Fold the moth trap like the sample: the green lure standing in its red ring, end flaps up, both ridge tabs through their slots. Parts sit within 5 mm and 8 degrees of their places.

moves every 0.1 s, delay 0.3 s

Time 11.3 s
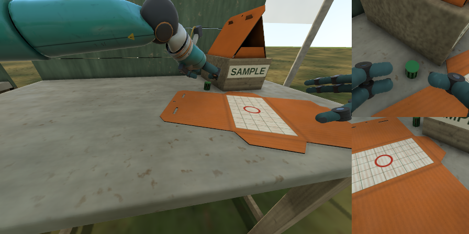C531 R578529314435553555563496578126t500399626i512602629m488602629e631506209 L525524358556556561574500432041t500530630i512471630m488471630e424496293 E500532

hold
L500500500
hold
hold
R499506500 L503503503500502501500
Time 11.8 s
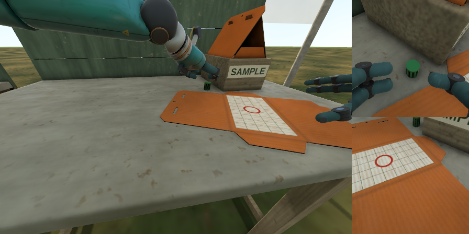C531 R578529314435553555563496578126t500399626i512602629m488602629e631506209 L524524357556556561574500432041t500530630i512471630m488471630e422482298 E500532

R498512500 L507507506500505501500
R499516500 L510512508500508500500
R499517500 L512516510500509500500t500497499i500503500m500503500
R499513500 L511516510500507500500t500496499i500501500m500501500
R500508500 L509514508500505500500t500495500i500503500m500503500
R500504499 L506511505t500499500i500501500m500501500
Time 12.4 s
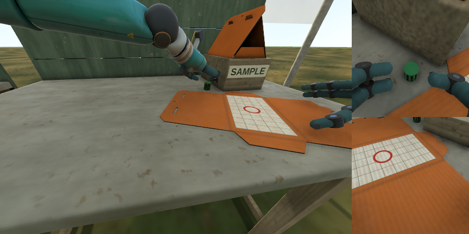C531 R577533314435553555562496578126t500399626i512602629m488602629e630508209 L527527360560556557569500427041t500530630i512471630m488471630e425481299 E500532

L503508503t500499500i500502500m500502500
L501505501t500499500i500503500m500503500
L501502500t500501500i500501500m500501500
Lt500498499i500502499m500502499
Lt500496500i500505500m500505500
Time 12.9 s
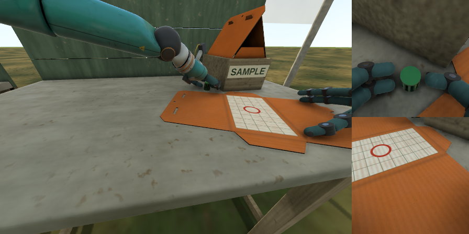C531 R577536314435553555563495578126t500398626i512602629m488603628e629510209 L531534363564556552563500422035t500526629i512474630m488474630e431481300 E500532

Rt500499499
Lt500497501i500504501m500504501
Lt500497501i500504501m500504501
Li500505500m500505500
Rt500498499 Lt500497500i500505500m500505500
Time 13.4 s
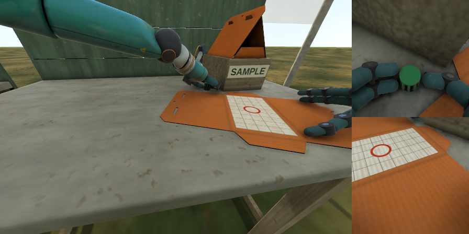C531 R577536314435553555563495578126t500399626i512602629m488603628e629510209 L532534363564556552563500422026t500523629i512479630m488479630e431482300 E500532

Lt500501500i500505500m500505500
Lt500499498i500501499m500501499
Lt500497497i500501498m500501498
Lt500494497i500502498m500502498
hold
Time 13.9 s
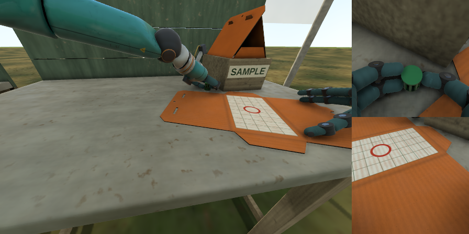C531 R577536315436553555563495578126t500397625i512602629m488603628e629510209 L532534363564556552563500422020t500521630i512484631m488484631e431482299 E500532

Rm500499501 Lt500495499i500504499m500504499
hold
Li500505498m500505498
hold
Rt500500499 L500499500
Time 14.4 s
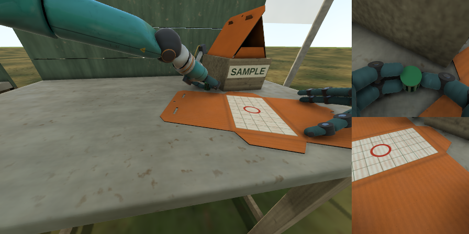C531 R577536314436553555563495578126t500397625i512602629m488603628e629510209 L532534363564556552563500422018t500519629i512484630m488484630e431482300 E500532

L500496500
R500504499 L500490500
R497504498 L500483499
R492504497500499500500 L498478497
R483504496500497500500t500499499 L493478490500501501500
